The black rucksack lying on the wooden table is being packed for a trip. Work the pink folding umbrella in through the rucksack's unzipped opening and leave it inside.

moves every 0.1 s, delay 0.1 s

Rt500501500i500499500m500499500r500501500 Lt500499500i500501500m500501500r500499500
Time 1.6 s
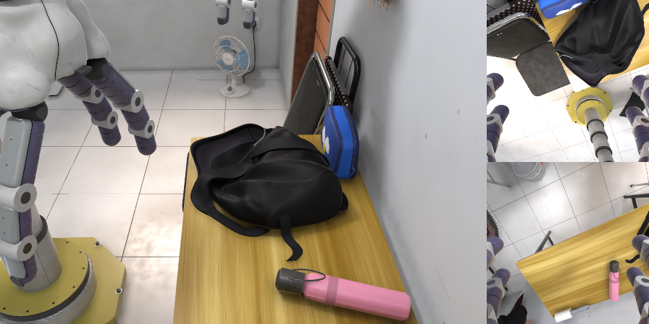C538 R452590353500600500537500593201t530383735i529616735m471616735r471384735e349558326 L509585511500600500463500407202t530617735i529383734m471383734r471617734e459539610

R502502501500497500500t500512500i500488500m500488500r500512500e500497501 L500503499t500488500i500512500m500512500r500488500
R506506503500492500500e499493503 L500507498500500499500i500512500m500512500r500488500
R514513507499484499500t500510499i500490499m500490499r500510499e499487506 L501515496499500498500t500490500i500511500m500511500r500489500
R521519509498476498500t500506499i500490499m500490499r500510499e500483509 L502522495498500496500t500494500i500511500m500511500r500489500
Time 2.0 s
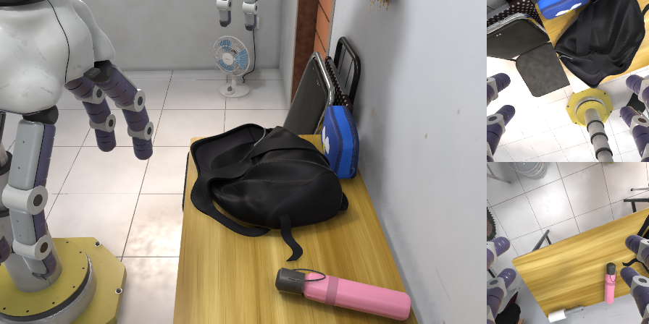C538 R454592353500600500528500596184t530395735i529604735m471604735r471395735e349557326 L509587510501600500463500407184t530605735i529395735m471395735r471605735e459539611

R527524512498468497500t500505500i500489500m500489500r500511500e506491509 L503530493498500495500t500495500i500511500m500511500r500489500
R532529514497461496500t500506500i500488500m500488500r500512500e514505507 L502536491498499495500t500494500i500511500m500511500r500489500
R535533515497459496500t500508500i500488500m500488500r500512500e519515505 L503539489497499494500t500493500i500511500m500511500r500489500
R535533515497459496500t500508500i500488500m500488500r500512500e520518505 L503538490496500494500t500492500i500511500m500511500r500489500
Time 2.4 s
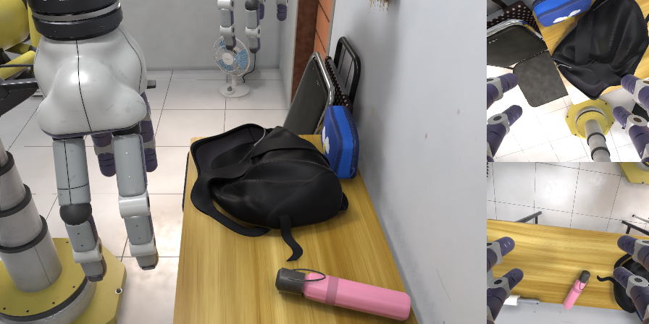C538 R466604359503600498476503597161t530403734i529590735m471590735r471410734e354554331 L510601506509600498465501407162t530597735i529409735m471409735r471591735e461543614

R535533516497458496500t500508500i500488500m500488500r500512500e521519506 L502538491496500494500t500492500i500511500m500511500r500489500
R535533515496459496500t500508500i500488500m500488500r500512500 L502538491496500494500t500492500i500511500m500511500r500489500
R535532515495460496500t500509500i500488500m500488500r500512500 L502538490497500494500t500491500i500511500m500511500r500489500
R534532516494460496500t500510500i500488500m500488500r500512500 L502538491497500494500t500491500i500512500m500512500r500488500
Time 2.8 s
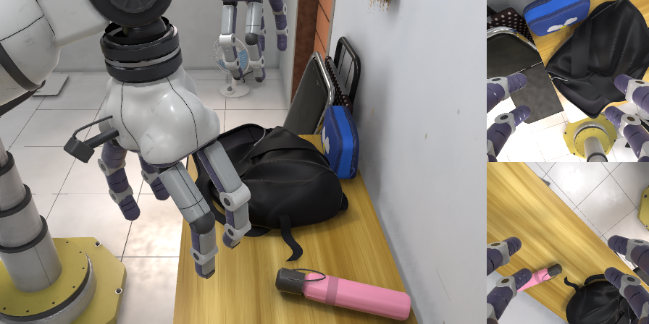C538 R481618365507600497422507563135t530415734i529575734m471575734r471425734e364562335 L512618502518598495465501406137t529586735i529423735m471423735r471577735e463549618

R536533516494459496500t500510500i500495500m500495500r500505500 L502539490496500494500t500491500i500512500m500512500r500488500e505514508
R536534516494459496500t500510500i500495500m500495500r500505500 L503540490496500495500t500490500i500512500m500512500r500488500e505514507
R536534515493458496500t500510500i500496500m500496500r500504500 L503539490496500495500t500490500i500505500m500505500r500495500e505513504
R535532515493459496500t500503500i500499500m500499500r500501500 L502539490497500496500t500491500i500505500m500505500r500495500
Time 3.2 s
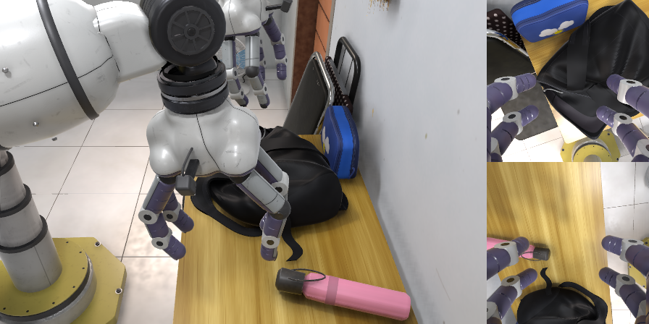C538 R497632372512599496401512503112t530428734i529566734m471566734r471434734e375570341 L514634497526596492466501406110t529573735i529438735m471438735r471562735e465554619

R536533516492459497500t500507500i500486499m500486499r500514499 L502539490497500496500t500489500
R536533516492459497500t500505500i500499500m500499500r500501500 L503539490497500496500t500500499
R536533516492460497500t500501500i500500501m500500501r500500501 L503536491497500496500t500492499i500515498m500515498r500485498
R535532515491460497500t500501500i500506500m500506500r500494500 L502531492497501497500t500495500i500501500m500501500r500499500e505512499
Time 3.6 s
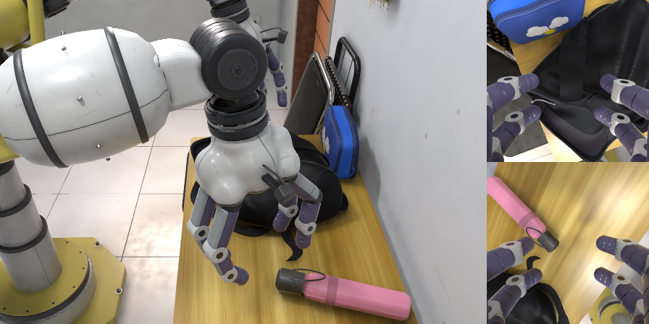C538 R512646379516599495419510442099t530435734i529560734m471560734r471440734e385579350 L515651493532594490467501406098t529565734i529441735m471441735r471559735e468561617

R534530514491462497500i500503500 L502525494498501497500t500489499i500511498m500511498r500489498
R530527513492467497500r500499500 L502516497t500499501i500493501m500493501r500507501
R522520509494475497500t500501500 L500508499
R515514507496483498500 Lt500503501
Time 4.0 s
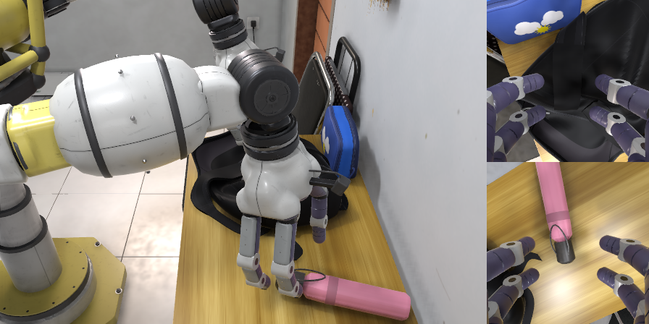C538 R526659385519598495463502407102t530436734i529564735m471564734r471436734e395586361 L516661490535593488466501406085t529557735i529446734m471446734r471554734e470564616

R509506503498492498500 L500500500499500500500
hold
hold
R500501499t500501500i500499500m500499500r500501500 L501501500
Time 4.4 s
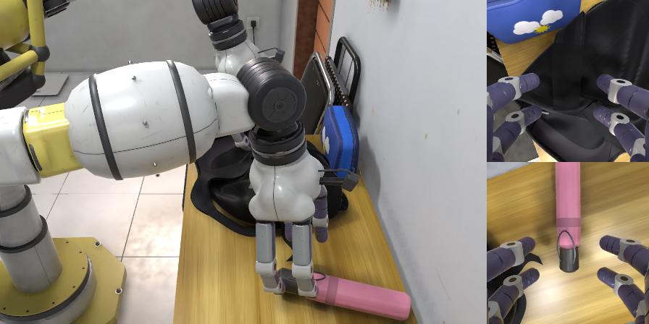C538 R529661386521598494474500404102t530436734i529564735m471564734r471437735e397588364 L516661490535593487466500406091t529559735i529442735m471442735r471558735e470565616

R500505499500500499500t500505500i500495500m500495500r500505500 L502504500
R500510500 L503508499
R500516500t500505500i500495500m500495500r500505500 L505514497
R500521500t500505500i500495500m500495500r500505500 L508519497
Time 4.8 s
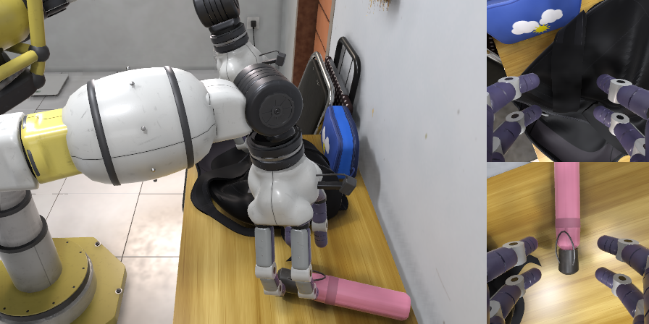C538 R529664386522597494474500404093t530440734i529560735m471560734r471441735e396589363 L517663490535593487466500406091t529559735i529442735m471442735r471558735e471566616

R500523500500499500500t500505500i500495500m500495500r500505500 L509521497
R499522500t500505500i500495500m500495500r500505500 L508520497
R499520500t500505500i500495500m500495500r500505500 L506518497
R500519500t500505500i500495500m500495500r500505500 L506517498e502505496
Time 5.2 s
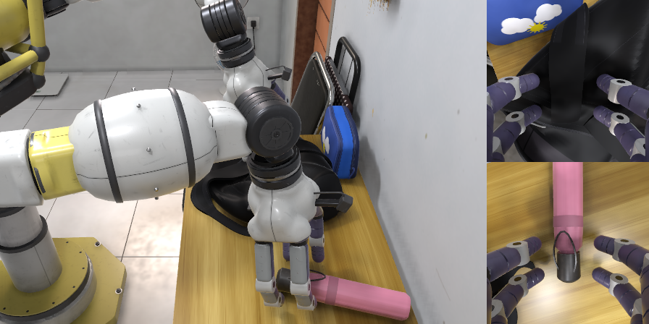C538 R529674386521598494474500403081t530447735i529554735m471554734r471446735e397594362 L520672489535593488467500406091t530559735i529442735m471442735r471558735e473571613

R501514500t500505500i500495500m500495500r500505500 L505513498t500500499
R500509500t500505500i500495500m500496500r500505500 L503508499
Rt500505500i500495500m500496500r500505500
Rt500505500i500495500m500496500
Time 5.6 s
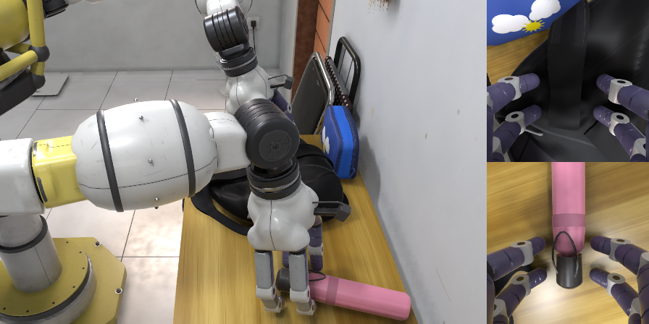C538 R529678386522597495474500403069t530453735i529548735m471550734r471450735e397597362 L522676488535593488467500406091t530558734i529442735m471441735r471558735e474572612

Rt500505500i500495500r500505500 L501503500
Rt500505500i500495500m500496500r500505500
Rt500505500i500495500m500496500r500505500
Rt500505500i500495500m500496500r500501500 Lt500496501i500504500m500504500r500496500
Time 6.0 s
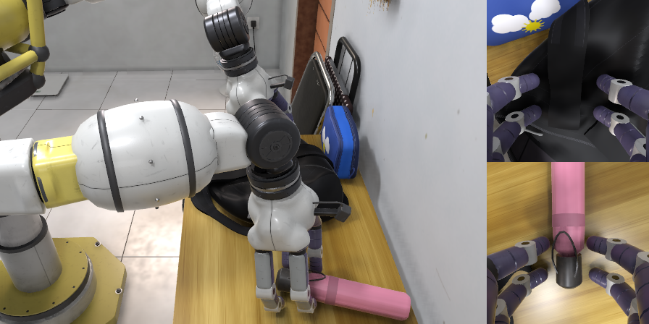C538 R529678386521598495474500403056t530460734i529542735m471549734r471452734e397597362 L522676488535593487466500406091t530558734i529442735m471441735r471558735e474573612

Rt500505500i500495500m500500501r500499500 Lt500485503i500509502m500509502r500491502
Rt500505500i500495500m500501500r500499500 Lt500477498i500517497m500517497r500483497
Rt500505500i500495500 Lt500475496i500517497m500517497r500483497
R500506500t500502499i500497499m500497500r500503500 Lt500475495i500517497m500517497r500483497
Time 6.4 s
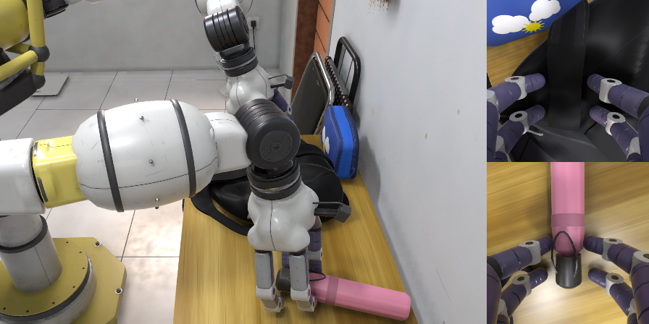C538 R529678386521598494474500403045t530466735i529537735m471548734r471452734e397597362 L522676488535593488466500406058t530538734i529454734m471452734r471547734e474572612

Rt500512496i500480494m500479496r500520496 Lt500479496i500516496m500517496r500483496
Rt500524491i500464486m500462489r500537490 Lt500480495i500516495m500516495r500484495
Rt500530487i500456481m500460486r500540486 Lt500480494i500516495m500516495r500484495
Rm500474490r500526490 Lt500481494i500516494m500516494r500484494
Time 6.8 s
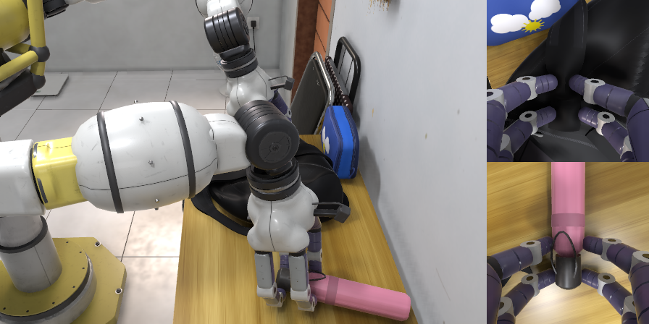C538 R529679386522597494474500403041t530467734i529535734m471531731r471470730e396597361 L522677488535593488466500406012t529510728i529473729m471469729r471529729e474573612

Lt500483494i500515494m500516494r500484494
Rt500528489r500524491 Li500516493m500515493r500485493
Li500516494m500515493r500485493
Li500516494m500515493r500485493
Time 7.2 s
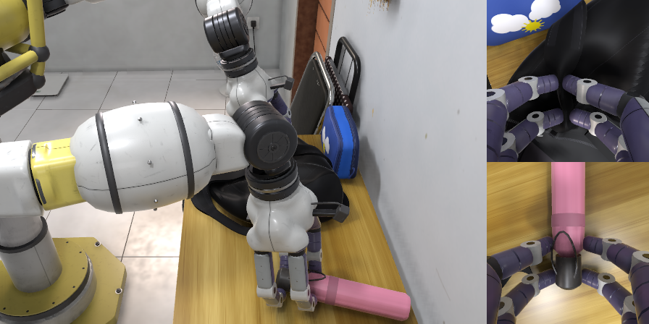C538 R529679386522597494474500403041t530468733i529535733m471531730r471470730e396597361 L522677488535593487466500406002t530502728i529475729m471483724r471515724e474573612

Lm500515493r500485493
hold
L501500500m500515493
L500497500r500485493
L500492500
L500488500
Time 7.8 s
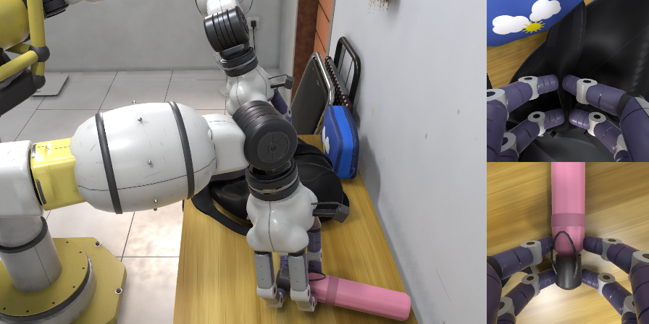C538 R529679386522597494474500403041t530468733i529535733m471531730r471470730e396597361 L522676488535593487466500406002t530502728i529475729m471484723r471513723e473573612

R500500500 L501483499498500502500
R500496500 L501480498496501504500
R500489500 L501478497494501507500
R499482500 L500477497491501509500
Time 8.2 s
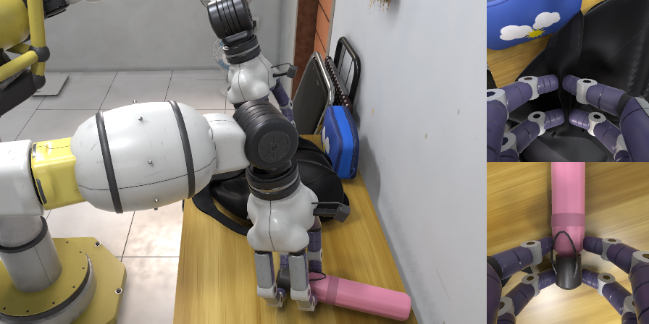C538 R529678386522597494474500403041t530468733i529535734m471531730r471470730e396597361 L522668487532593483466495406002t530502728i529475729m471484723r471513723e473571615

R499477502 L501478497489502511500
R498473504 L501478497488502512500r500485492
R496469505 L501478495488502512500m500515492
R495469506 L501479495488502512500e499514516
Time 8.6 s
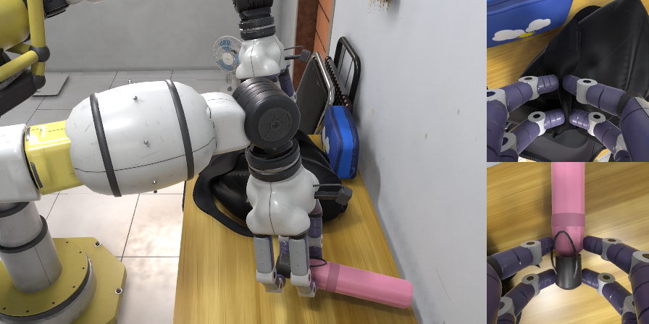C538 R528668387521598494474500403041t530468733i529535734m471531730r471470730e396592362 L521658485516594469466475409002t529502728i529475729m471485723r471513723e472575623

R495471506 L501478495487502512500e499514515
R495474506 L501479496487502512500e500516513
R496480505 L501481496488502511500
R498486503 L501483496489502510500
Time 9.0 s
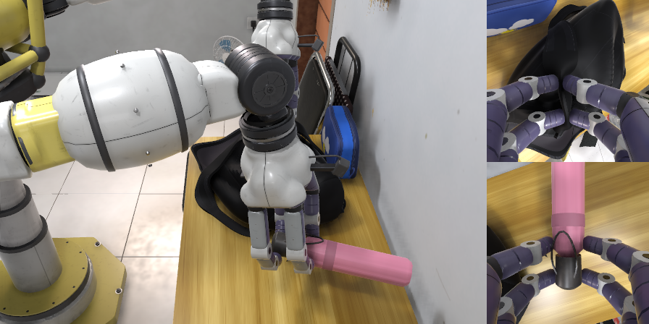C538 R526656390521598494474500403041t530468733i529535734m471531730r471470730e395586361 L521649482499588453469455416002t529503728i529475728m471485722r471513723e472581628

R499494502 L501488498492501507500
L501493498495500505500
R500499500 L500496498497500503500
L500498499
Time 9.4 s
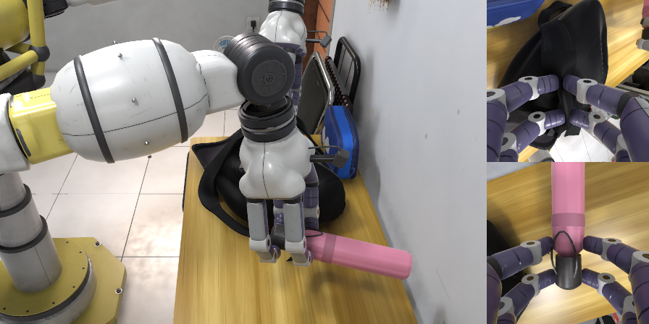C538 R525654390521598494474500403041t530468733i529535734m471531730r471470730e395584362 L521644481490582444473444422002t529503728i529475728m471485722r471513724e472585630

hold
hold
R500499500500500498500
hold
hold
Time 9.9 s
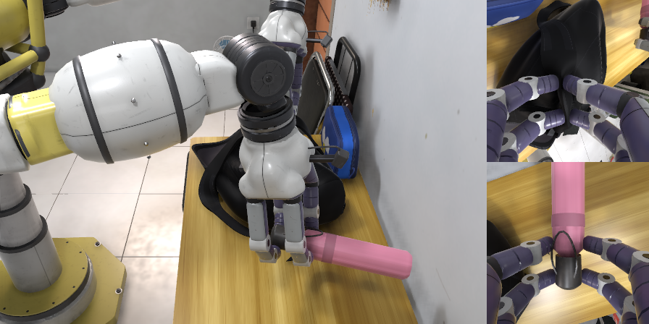C538 R525654390522597494474500403041t530468733i529535734m471531730r471470730e395584362 L521644481489582444473443422002t529503728i529475728m471485722r471513724e472586630

R497497504500501499500
R493495508
R488491515500502499500
R483487521501503499500
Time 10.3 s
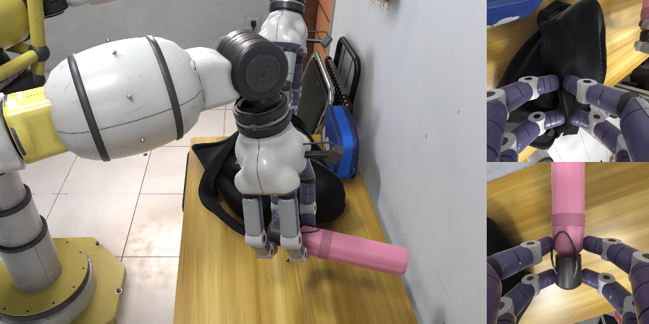C538 R523652393522597494473500404041t530468733i529535734m471531730r471470730e394584360 L521644481489582444473443422002t529503728i529475728m471485722r471513724e472586630

R477483529501504499500
R472480535502505500500
R469480539502506500500
R468481539502506500500
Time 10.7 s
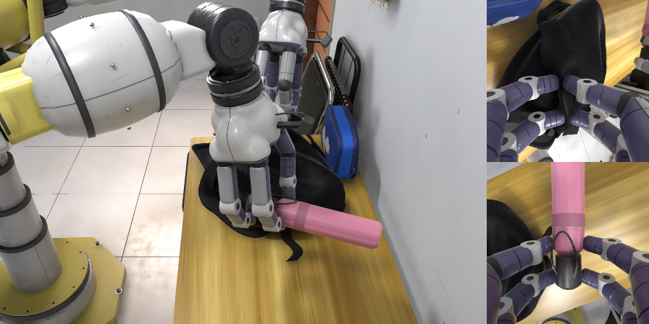C538 R513645406523597494466502406041t530468733i529535734m471531730r471470730e390579356 L521643481489582444473443422002t529503728i529475728m471485722r471513724e472586630

R468484540503506501500
R467487542503505501500
R466492543503505502500
R466497542503505502500
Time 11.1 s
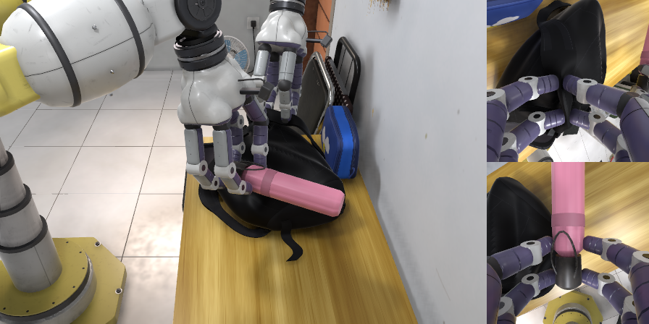C538 R499639423524597494457505410041t530468733i529535734m471531730r471470730e388574355 L521644481489582444473443422002t529503728i529475728m471485722r471513724e472586630

R467500542504505502500
R465502543504505501500
R465502543504505501500
R466502543504505502500
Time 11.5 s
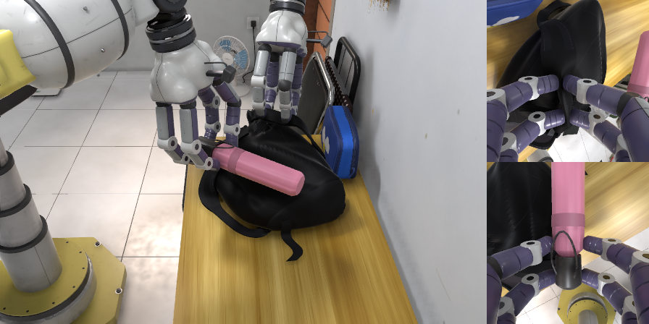C538 R484640442524597496449509414041t530468733i529535734m471531730r471470730e387572356 L521644481489582444473443422002t529503728i529475728m471485722r471513724e472586630

R466503543503505502500
R466503544503505502500e506493513
R466502543503505501500e506493514
R466501543503505501500e507494515
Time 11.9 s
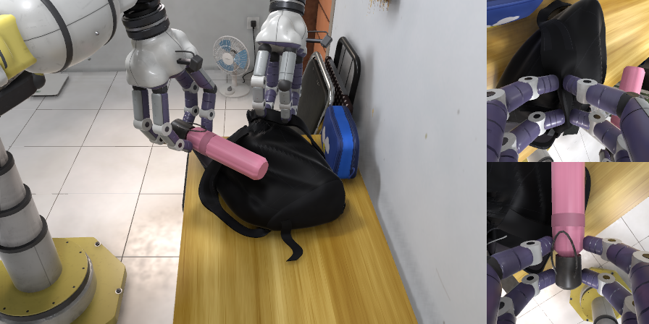C538 R469641460523597499442512420041t530468733i529535734m471531730r471470730e390570360 L521644481489582444473443422002t529503728i529475728m471485722r471513724e472586630

R465502543503505501500e508495516
R465502543503505501500e509495518
R466503543503504501500e509495519
R468503542503504501500e509493522
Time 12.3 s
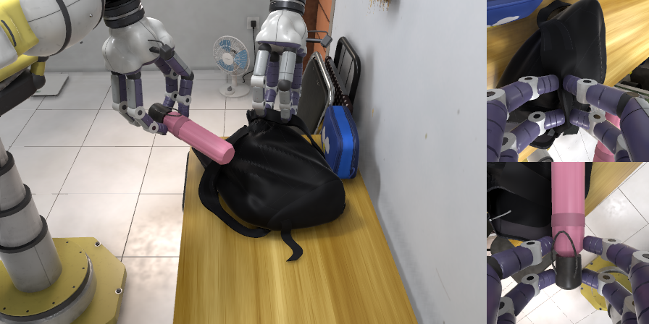C538 R454642479523597501435516425041t530468733i529535734m471531730r471470730e393567367 L521643481489582444473443422002t529503728i529475728m471485722r471513724e472586630

R473503543504505502500e511496525
R481503542503504501500e512498527
R492506542503503501500t500529488m500475491e514502531
R503508541503503501500e514504532
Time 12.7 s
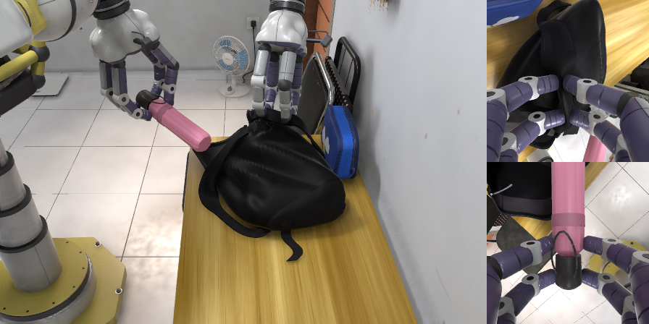C538 R443644497522597503430518431041t530468733i529535734m471531730r471470730e397564378 L521644481489582444473443422002t529503728i529475728m471485722r471513724e472586630

R515510540503503501500e515508533
R524510540504502500500e514510533
R528511539504501499500
R530512537503501499500
